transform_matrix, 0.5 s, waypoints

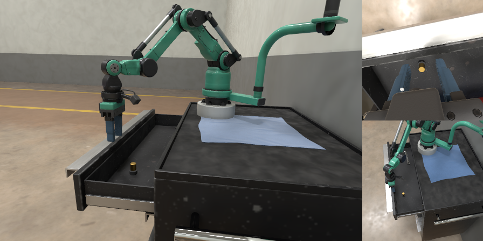R 407 14 109, 0 0 -100, -71 -71 0, 37. Camera 611 577 316, -59 -76 -27, -80 60 3
matrix: 0.705 -0.709 0.002 0.407 -0.709 -0.705 -0.001 0.014 0.002 -0.001 -1.000 0.109; gripper: 0.037

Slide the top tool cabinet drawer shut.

matrix: 0.706 -0.709 0.000 0.442 -0.709 -0.706 -0.002 -0.058 0.001 0.002 -1.000 0.088
